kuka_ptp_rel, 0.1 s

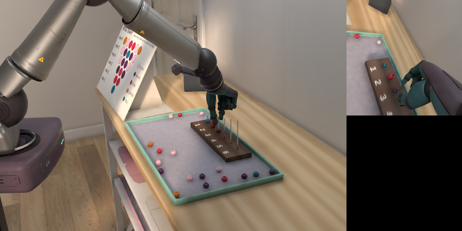R joints -15 44 9 87 41 26 -73, 581 288 76, 0 0 -100, 51 86 0, 11, tips 15 28 124, 16 65 125, 7 44 68, -10 41 60, -22 40 54. Torso joints 690. Camera 521 -921 598, -6 92 -39, 100 4 -5

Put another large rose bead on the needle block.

PTP_REL {A1 0.57, A2 -2.80, A3 0.23, A4 3.30, A5 0.98, A6 -0.21, A7 -1.05}
GRIP(11.8)
SET_ring({ring_x 0.0, ring_y -0.9, ring_z 1.7})
SET_little({little_x -0.9, little_y 0.9, little_z -0.2})
